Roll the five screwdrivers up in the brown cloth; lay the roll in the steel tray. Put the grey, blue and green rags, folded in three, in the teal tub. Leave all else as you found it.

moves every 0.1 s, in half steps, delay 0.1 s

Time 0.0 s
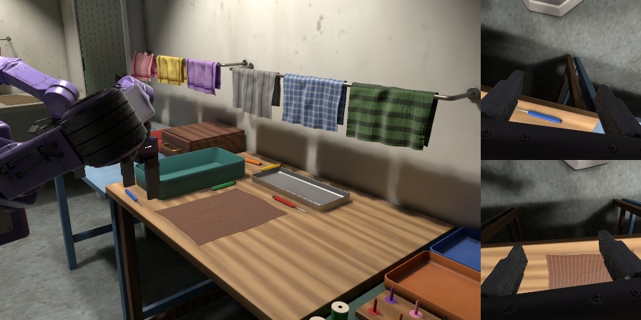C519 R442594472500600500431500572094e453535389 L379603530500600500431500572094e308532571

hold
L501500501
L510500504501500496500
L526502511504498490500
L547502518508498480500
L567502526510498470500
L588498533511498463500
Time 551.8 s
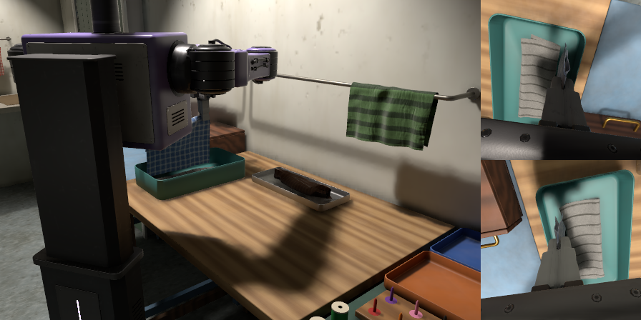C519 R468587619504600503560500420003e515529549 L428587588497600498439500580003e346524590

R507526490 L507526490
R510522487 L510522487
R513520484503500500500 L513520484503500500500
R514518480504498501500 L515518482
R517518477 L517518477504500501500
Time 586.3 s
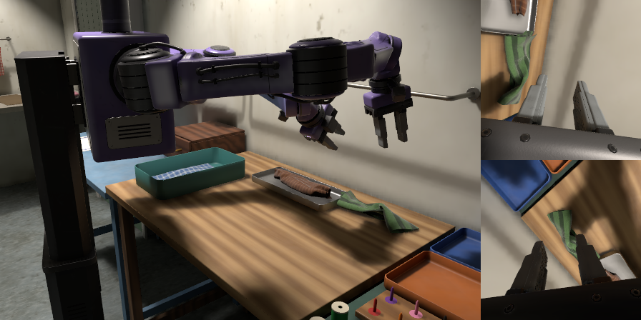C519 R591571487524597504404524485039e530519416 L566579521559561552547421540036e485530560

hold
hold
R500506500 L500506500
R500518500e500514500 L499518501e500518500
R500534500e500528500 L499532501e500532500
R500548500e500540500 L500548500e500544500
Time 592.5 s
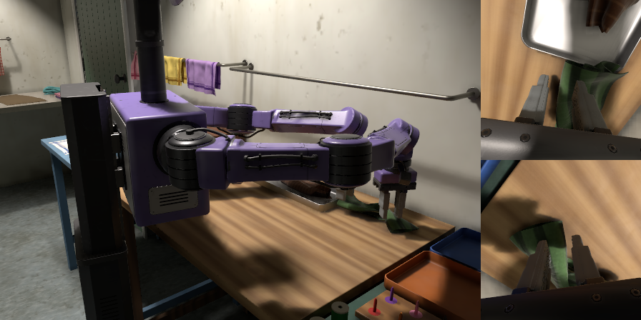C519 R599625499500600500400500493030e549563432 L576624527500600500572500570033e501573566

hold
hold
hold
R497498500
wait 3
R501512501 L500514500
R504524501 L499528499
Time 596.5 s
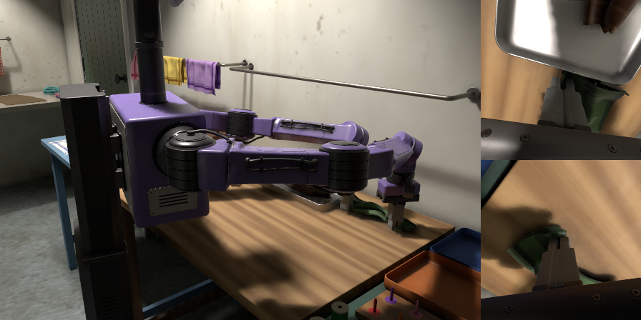C519 R603634499500600500400500493002e549567436 L578634529500600500572500569002e501577563

hold
R500504500500500500506
hold
R500504500500500500506 L501504501501500501506
hold
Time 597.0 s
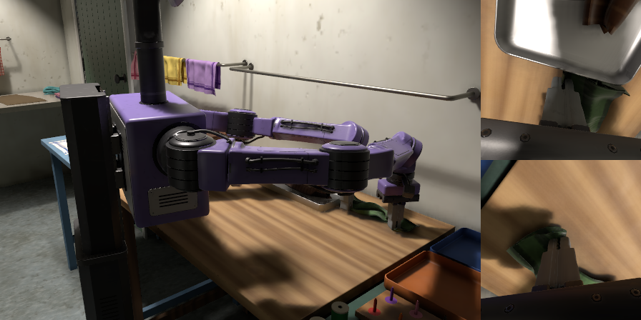C519 R603634499500600500400500493003e549567435 L578634529500600500572500569002e501577563

hold
R501504501499500501500
hold
hold
R500504500
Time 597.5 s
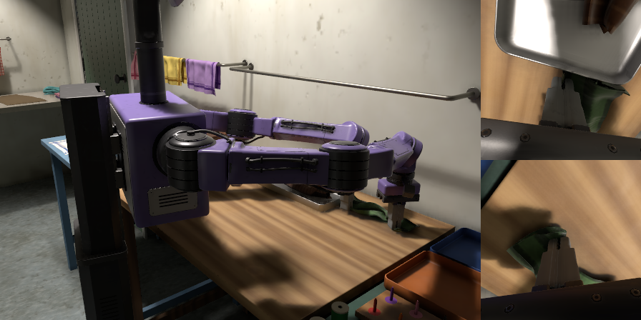C519 R603634499500600500400500493003e549567436 L578634529500600500572500569003e501577562

R500502500 L501502501
R501494499500494500500 L501496501
R501486499500490500500 L501488501500500500500
R501478496500486500500 L500480500500502500500
R500474494500484500500 L499474499
R500470492500482500500 L497472497500504500500
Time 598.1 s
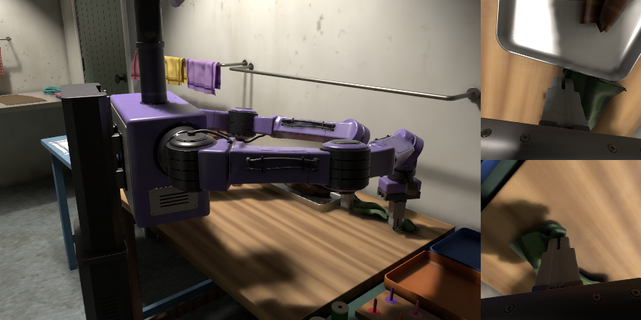C519 R603631498500600500401500487003e549566435 L578632529500600500572500569002e502576563

R501470490500478500500 L497472497500504500500e499498501
R503470489500472500500e500498489 L499472499500506500500e499498501
R501472487500470500500 L497472497500506500500e500492503
R501472484500468500500 L497472497500508500500
R501470482500468500500 L496470496500508500500
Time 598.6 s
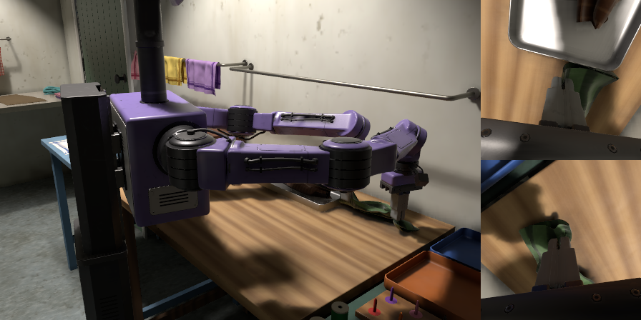C519 R603624496500600500406500465003e549564432 L578625528500600500575500566002e502573564

R503468480500468500500 L494468494500508500500
R503468480499468501500 L493466493500506500500
R503468477500468500500 L494466494500506500500
R504470476500470500500 L496468493500506500500
R501480482500480500500 L496478496
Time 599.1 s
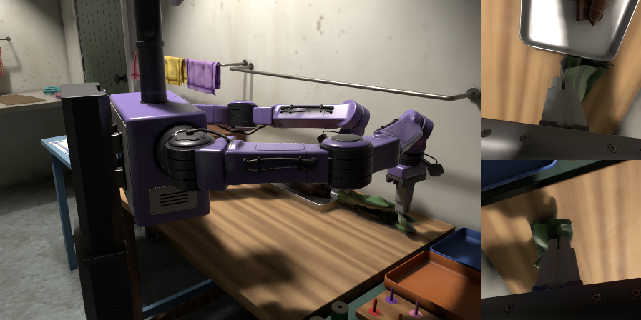C519 R604618491500600500417500445003e548562429 L577618527500600500579500562002e502570565

R501490490
hold
hold
hold
hold
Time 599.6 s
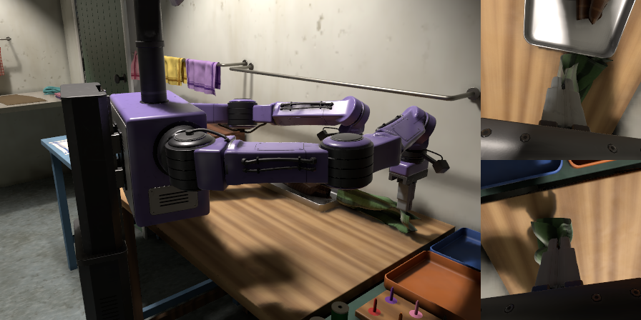C519 R604616490500600500420500440003e548562427 L576616527500600500579500561002e502569565

R497484489 L493482496
R494468480 L486466492e499494507
R490454473e493486473 L479454487e499486510
R488452472 L476452487e500482511
R488454472 L477452489e500480511
R489452475 L479454490
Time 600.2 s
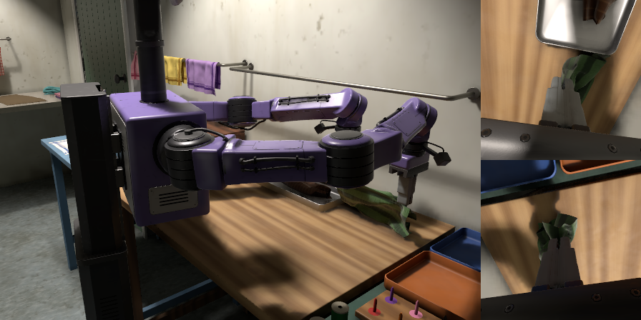C519 R602609486500600501420500439003e547559423 L573609524501600500579499561002e502567567

R489452475 L480454489
R487452473 L479454490
R487452473 L479452487
R486452475 L480452489
R486452475 L480452489
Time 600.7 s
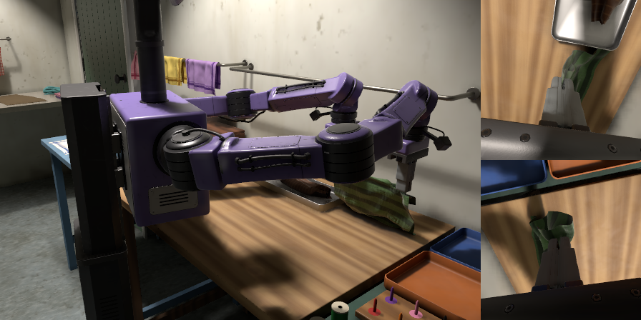C519 R599599482499600501421500439003e545554418 L569598520501600499579500561002e501561568

R486452475 L480454489
R484450476e490484482 L479454487e499474493
R486454477 L482456487
R491468483 L487470493
hold
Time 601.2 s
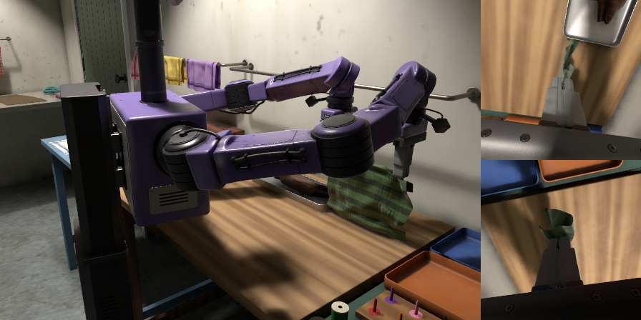C519 R594588478500600501420500439003e542550414 L565588516501600499579500561002e501555567

hold
hold
L499500504
hold
hold
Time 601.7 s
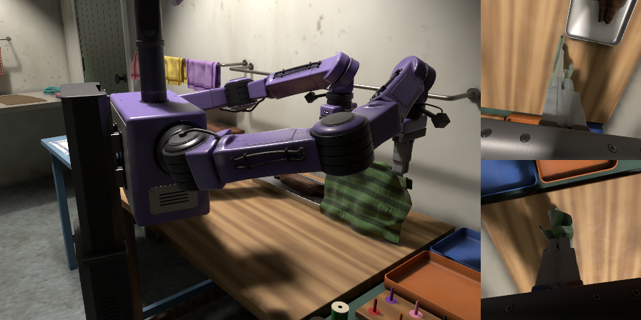C519 R594586478499600501420500439003e542549414 L565586516501600500579500561002e501553566

hold
hold
hold
hold
hold
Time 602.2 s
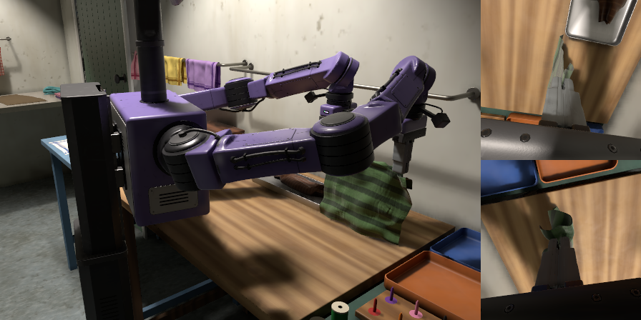C519 R594586478499600501420500439003e542549414 L565586516501600500579500561002e501553566

hold
hold
hold
hold
hold
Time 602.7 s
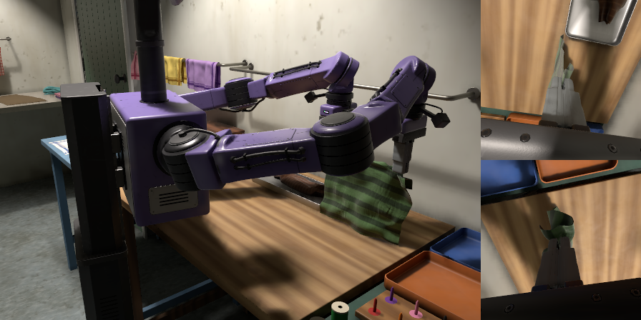C519 R594586478499600501420500439003e542549414 L565586516501600500579500561002e501553566

hold
hold
hold
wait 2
R504494493 L499496507
R504484493e499486499 L499486507e500486500
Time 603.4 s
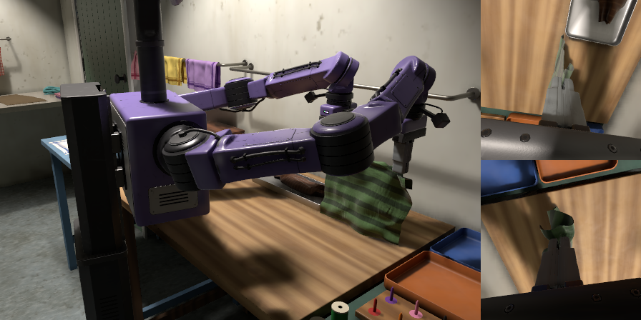C519 R594586478499600501420500439003e542549414 L565586516501600500579500561002e501553566

R503470494e500470500 L497470506501500501500e500470500
R503456494e500456500 L497456506e500456500
R503444494e499448501 L497444506e499444499
R506444494e499450501 L497444506e499446499
R506452494e500454500 L499452504e499452499
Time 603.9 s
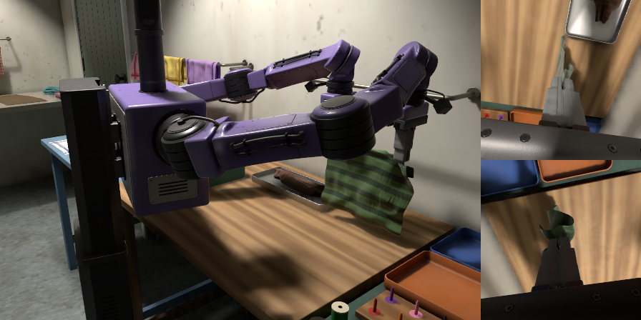C519 R593577477499600501421500439003e542542414 L564577516501600499580500561002e501547566

R506456494e500454500 L500456506e500454500
R503454494e499454499 L500456506e500452500
R503454494e499454499 L499454507e500452500
R503456494e500456500 L497456506e500456500
R504458496e500456500 L497458506e501456501
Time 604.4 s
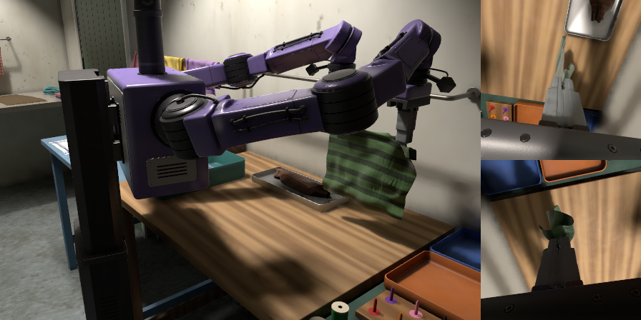C519 R593565477499600501420500439003e542530414 L564565516501600499580500561002e501534566

R504452496e500452500 L499454504e500452500
R506452494e500450500 L500452506e500450500
R503452494e499452499 L499454507e499450501
R503458494e500458497 L497458506e500456503
R503454494e500454497 L497456506e500454503
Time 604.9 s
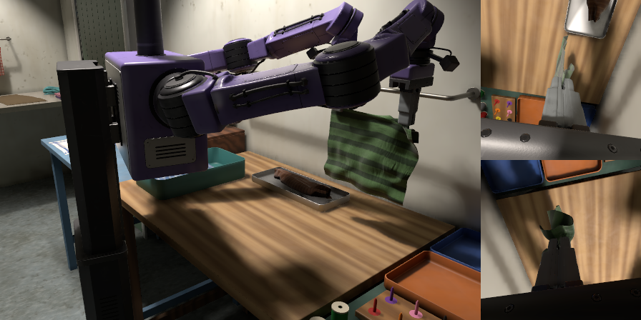C519 R594556477499600501420500439003e542521414 L565556516501600499580500561002e501525566

R506452494e500450500 L499452507e500450500
R506454494e500452500 L500454506e500452500
R504464496e500458497 L499464507e500458503
R503478494e501472496 L497480506e500474503
hold
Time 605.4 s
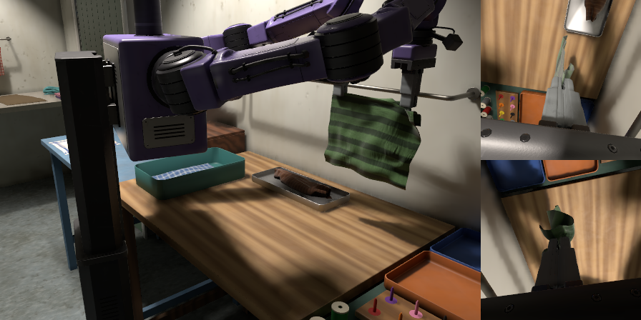C519 R594546478499600501420500439003e542511414 L564546516501600499580500561002e501515566

hold
L500500506
hold
hold
hold
hold
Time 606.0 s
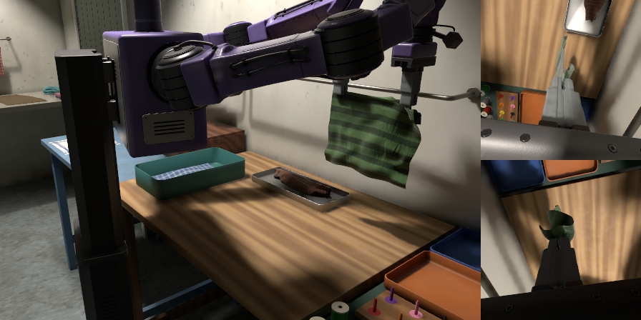C519 R593546477499600501420500439003e542509414 L564546516501600500580500561002e501514566

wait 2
R492504517497492497500 L480504517501492501500
R480510540497486497500 L462510530503486503500
R471512558497480497500 L447514540503480503500
R468514567497478497500 L442514544501478504500
R468514567497478497500e514506534 L442514541501476504500e475500568
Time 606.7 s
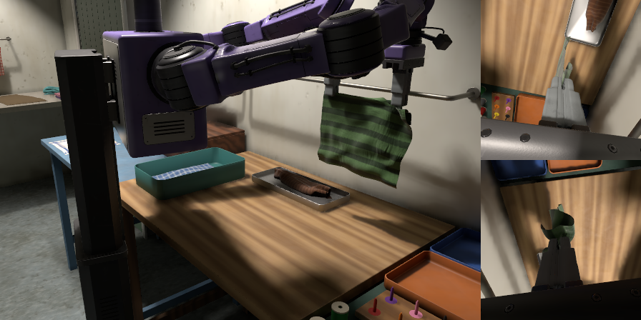C519 R590547485500600500426500433003e543509416 L558548520501600500574499567002e499513574

R467514565499478499500 L444514537501476504500e474504567
R468514564499478499500 L444516534501478504500
R467514565499478499500 L445514536501478504500
R465514567500478497500 L445514536500478503500
R464514568500478497500 L447512537501478501500
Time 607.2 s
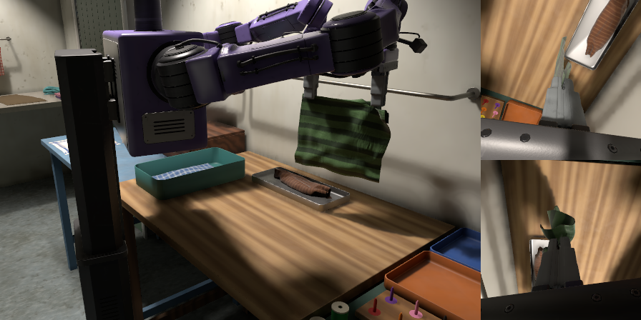C519 R582551501502600499440500420003e546510426 L545551529499600501560500580002e492513591

R464514568501478499500e509510545 L445514536501478501500e466498551
R465514567500478500500e509510548 L447512534500478503500e465500547
R467514565500478500500e507510549 L447514534500478503500e464500546
R467514565499478499500e506506551 L447512534501478504500e461494543
R467514565500478497500e503508551 L447514534503478503500e461496543
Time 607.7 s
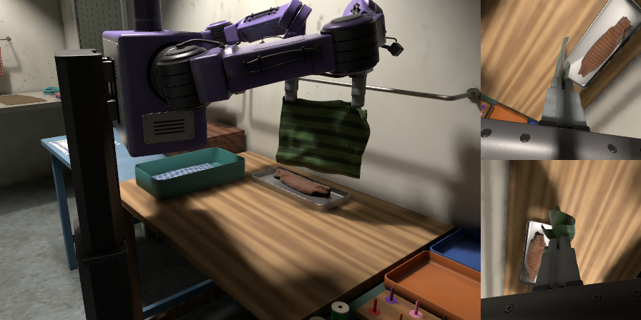C519 R575554514503600499453500411003e547511435 L534554536498600501547500588002e486513600

R467512565500478497500e502508552 L447512534501478501500e459498541
R467512565500478497500e500508554 L447512534501478501500e456500541
R467512565499478499500e498510557 L447512534500476503500
R467514565499478499500 L445514536501478504500
R471512561500480497500 L448514533501478504500
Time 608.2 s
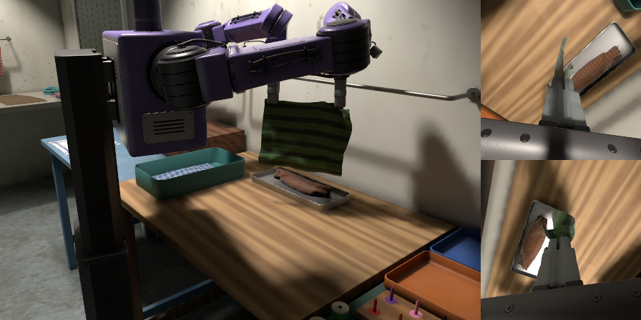C519 R567557529504600498470500405003e548513447 L522557544497600501530500595002e476513610

R481508543501486499500 L463510523
hold
L493500501500498503500
hold
hold
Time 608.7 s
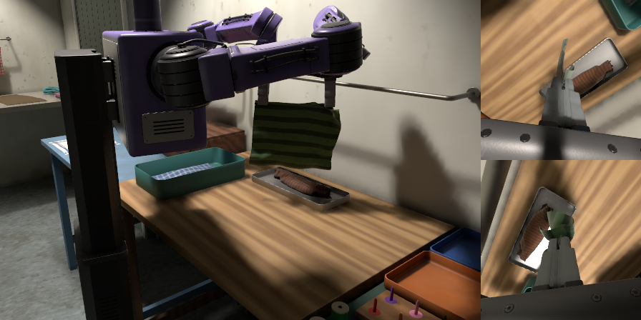C519 R563558537504600499478500403003e547514455 L517558548496600501522500598002e470512615

hold
hold
hold
B498500500
B489500500
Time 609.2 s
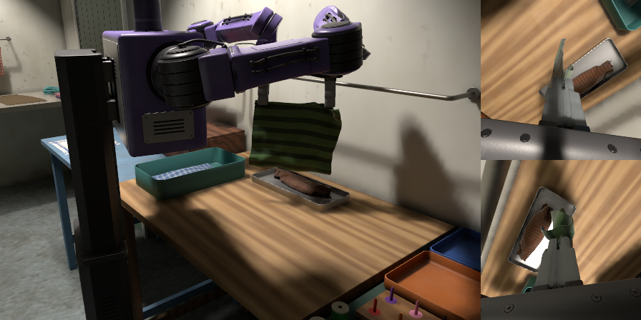C519 R563558537504600499478500403003e547514455 L517558548496600501522500598002e470512615

B475500500
B463500500
B461500500
B469500500
B485500501
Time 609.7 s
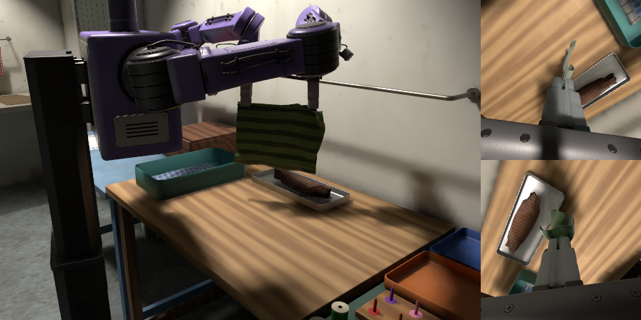C519 R548558531504600499478500403003e535514450 L502558542496600501522500598002e457512610

B497500506
B502500515
B502500526
B501500537
R493492496 B500500547
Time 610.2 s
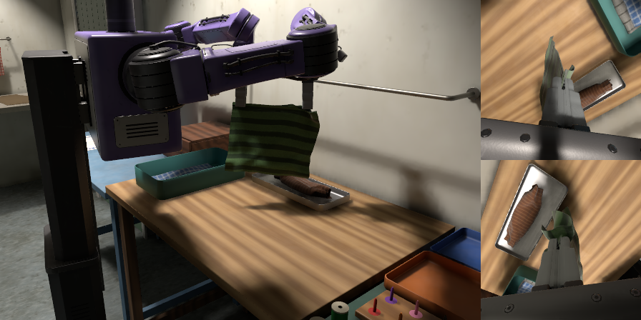C519 R545559539503600500484500401003e534514456 L498559547495600501515500599002e445512610

L490498499 B499500556
R507500501 B499500564
R510502501499500499500 L503504503 B500500570
L499502501 B501500574
B500500578
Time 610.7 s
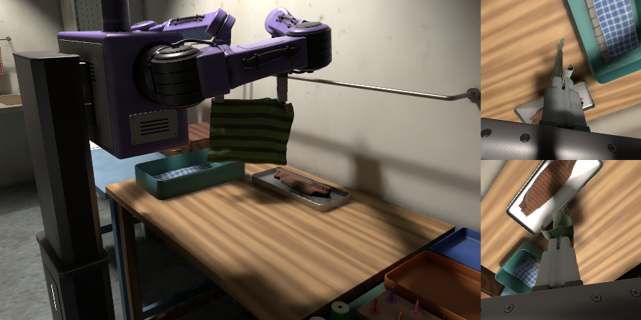C519 R530559564504600500506500400003e537514478 L482559562496600500494500600002e422512613

L493498499 B500500580
B500500581
B500500580
R508500500 B500500578
B500500573
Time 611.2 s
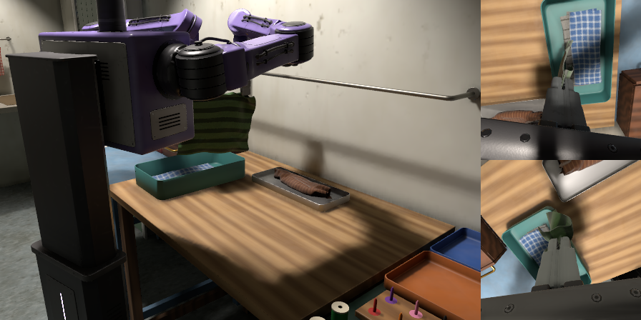C519 R502558592504600501535500406003e534514512 L457558576496600498465500594002e384512607

B500500568
B500500561
L501500496 B500500553
R508500500 B500500543
B500500534
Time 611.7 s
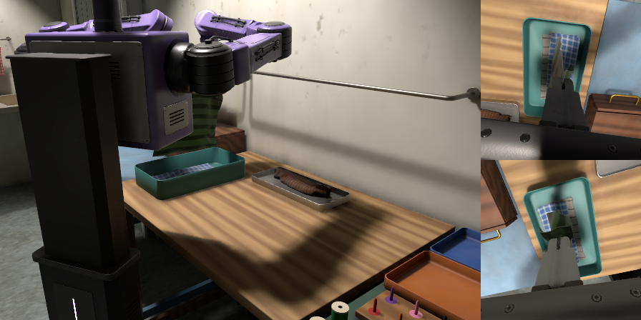C519 R475558608504600502556500417003e524514538 L435558582497600498444500583002e356512595

R510500501 B500500524
B500500513
R511498500 L503500497
hold
hold
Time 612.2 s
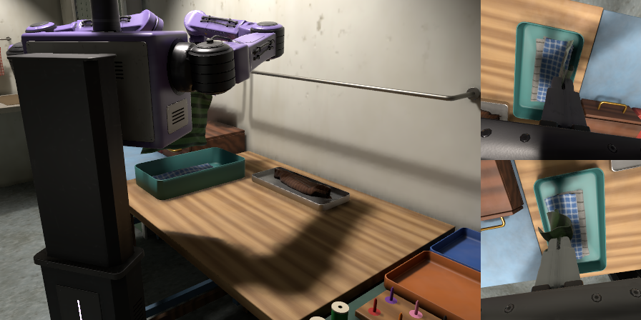C519 R468558611503600502561500421003e520514546 L429558583497600497439500579002e347512589

R507500501
hold
hold
R500500500500500500500 L500500500
hold
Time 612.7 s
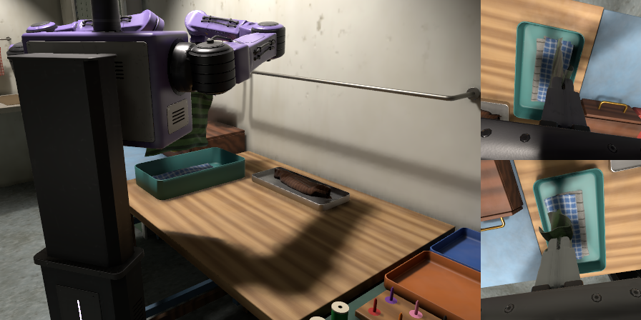C519 R468558611503600502561500420003e520514546 L429558583497600497439500580002e348512589

hold
L500500500500500500500
hold
R503498500
hold
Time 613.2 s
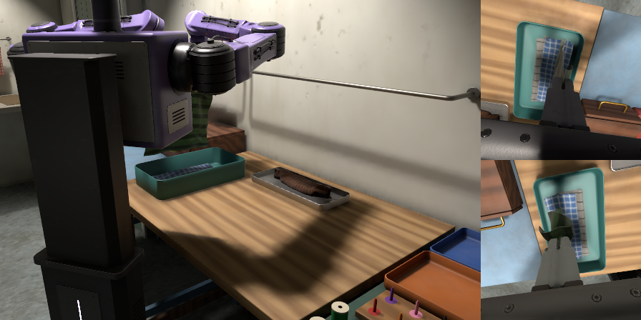C519 R468558611503600502561500421003e520514546 L429559583497600497439500579002e348512589

hold
L501498499
hold
hold
hold
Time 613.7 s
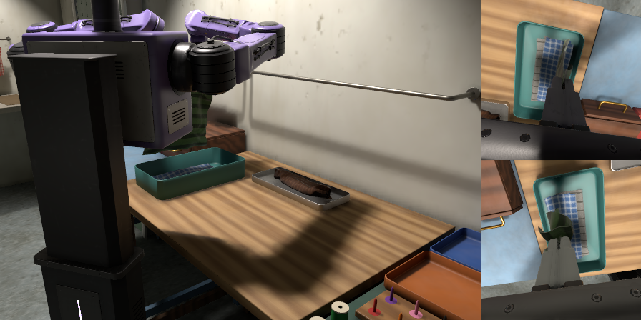C519 R468558611503600502561500421003e520514546 L429558583497600497439500579002e348512589

hold
hold
hold
hold
hold
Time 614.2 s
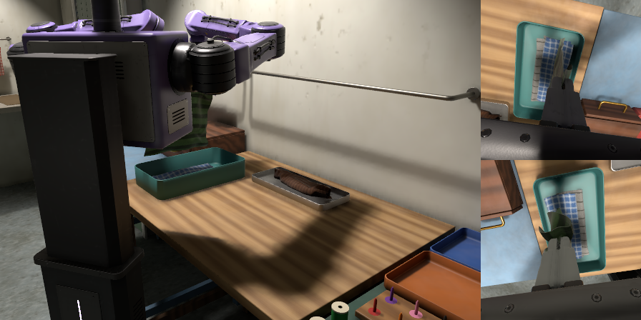C519 R468558611503600502561500421003e520514546 L429558583497600497439500579002e348512589

hold
hold
hold
R504520513 L501522510
R503542525501502499500 L502542521
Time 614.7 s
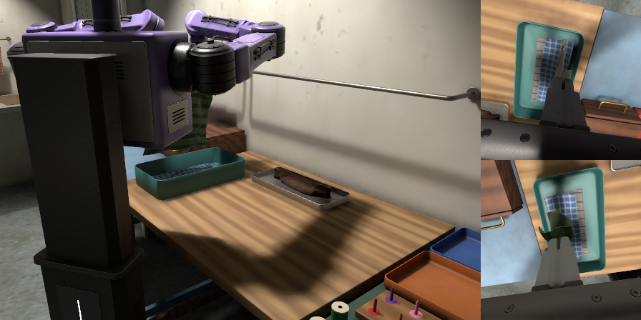C519 R468558611503600502561500421003e520514546 L429559583497600498439500579002e348512589

R504556532 L500556528
R504556532503502497500 L502556530500502500500e500544506
R504552527 L502552524
R506548520504500496500e490530507 L503548517
R506542511e493532507 L503544508
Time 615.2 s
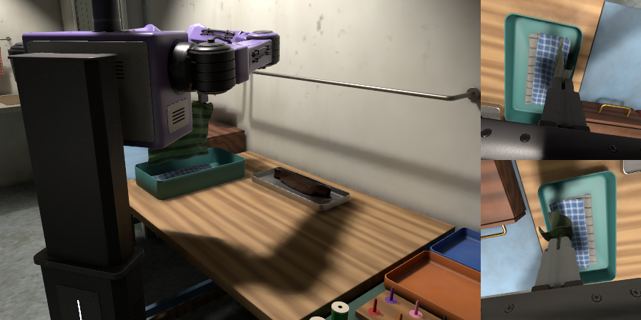C519 R468570617504600502560500420003e517519548 L430570589497600497440500580002e348519590

R507540507e500528503 L503540503
R507534504501502499500 L503536500
R507534499 L504534496
R508530494 L504532493
R511528491 L507526490
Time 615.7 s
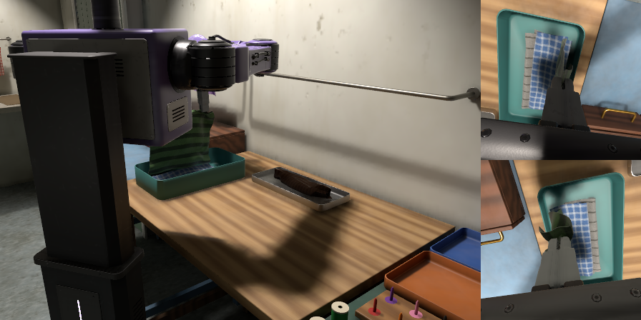C519 R468578618505600503560500420003e516524549 L430578589497600498440500580002e348524591

R514524489503500500500 L511524486503502500500e509520503
R517522486 L514522483
R520520480504500501500 L517520477503500503500
R524516476 L520516474503500503500
R525518474 L521518473
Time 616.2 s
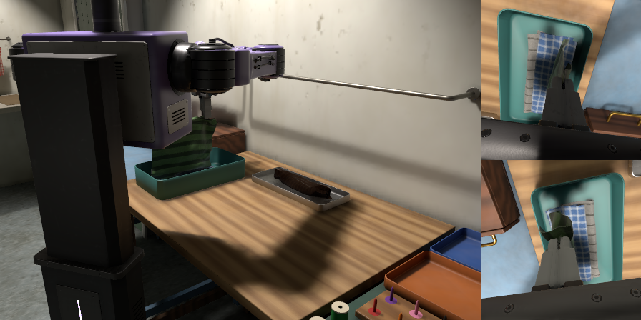C519 R471584614504600506560502420003e522528546 L433584585496600500440498580002e352528592

R525518474501502501500 L521520473501500501500
R524520476 L520520474
R524522476 L520522474
R522524474 L518524473e525518503
R522524474499500499500 L520524474
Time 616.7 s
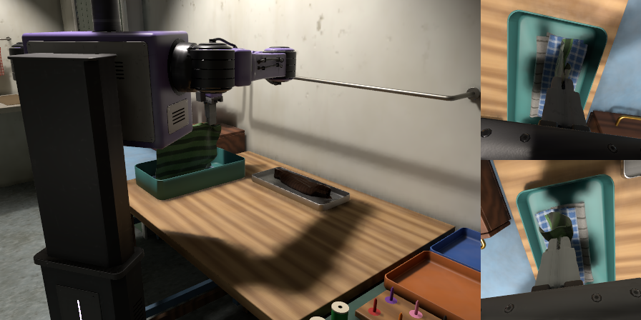C519 R475588609503600506560503420003e527529542 L437588580496600501440497580002e356528592

R522526477 L520524474497502500500
R522526477e520516483 L520526474
R522526477500500497500e521516481 L520528474
R522526474e521514481 L517528474499500499500
R522528474e521516479 L518528473
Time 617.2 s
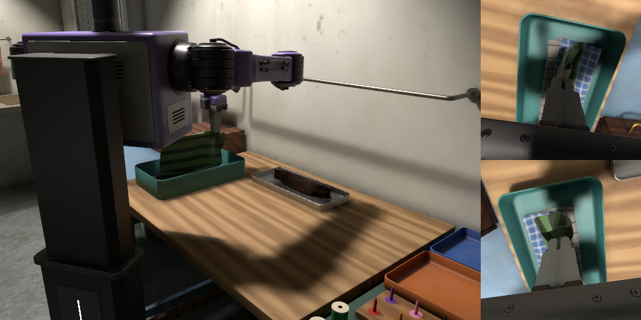C519 R479594603504600506560502420003e532532538 L441594575496600500440498580002e361532593

R522528474499502499500 L518528473
R522528477 L520530474497500500500
R522530477497500497500 L520532474
R522532477 L520532474e520528497
R521532476 L517532474499502499500e518530496
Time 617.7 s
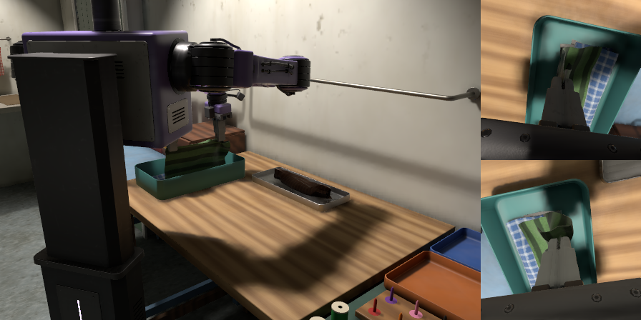C519 R483600598505600504560501420003e536535534 L445600569496600499440499580002e366536593

R517522483 L511522483e511520497
hold
hold
hold
hold
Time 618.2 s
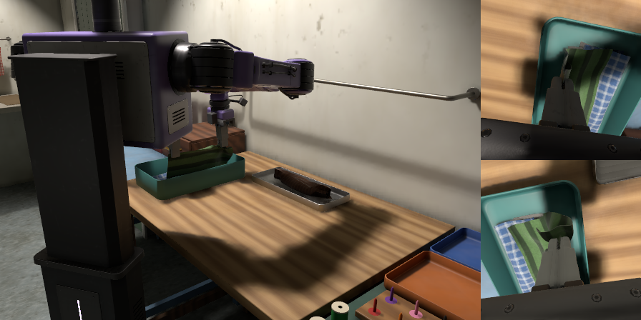C519 R485604595505600504560500420003e538537531 L447604567497600499440500580002e369540592

hold
hold
hold
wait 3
R501506504490500490500 L500506500490498493500
R499514507479500482500 L499514501479498485500
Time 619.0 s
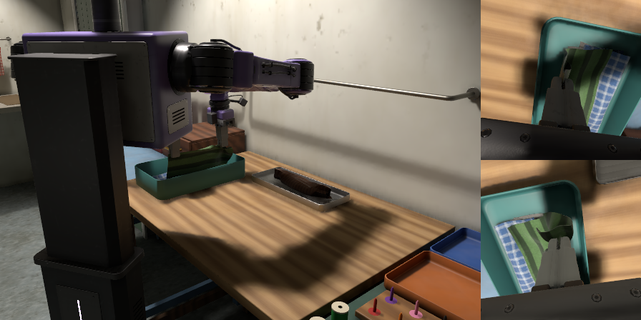C519 R485604595505600504560500420003e538537531 L447604567497600498440500580002e369540592

R494520511470498476500 L496520504470498479500
R492520514469498475500 L493522510469498478500
R492522514473498476500 L493522510472498478500e438546478
R492522514479498479500 L493524510474498480500
R492524514480498483500 L492526511479498482500
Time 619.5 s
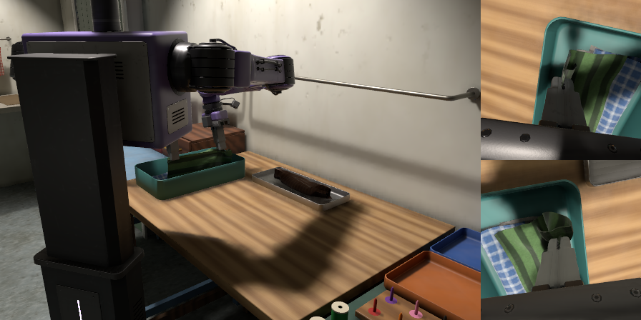C519 R484608597520597484559475424003e525536543 L446607568511597479440523577002e357547589

R489524517482496485500 L490528513480498483500
R486524520487496487500 L487528516484498487500
R485522524491496492500 L485526518489498492500
R485520524 L485522518
R486518523 L485520518
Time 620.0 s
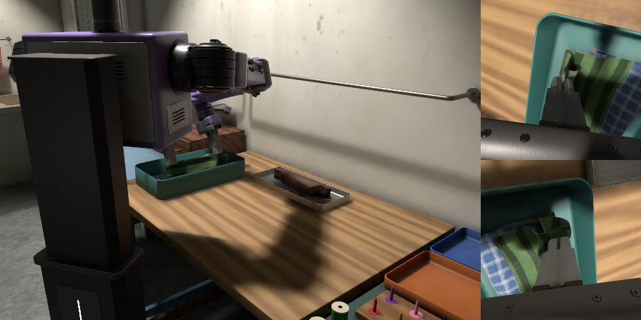C519 R481613601531591472557459429003e509538550 L444613571523592467442540571002e348553585

R485516524503498500500 L483518520499498501500
R483514523e466516503 L483516520500498503500
R489510517503498500500e477516500 L487510516
R494504509503498500500 L493506507e494508494
Le499508496
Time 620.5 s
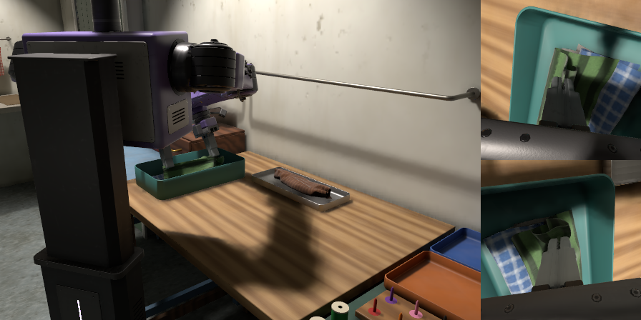C519 R477617606531591472558459430003e500543552 L440617576523591467441540570002e345554584

hold
hold
hold
R504492499496500496500
R506484497493500493500
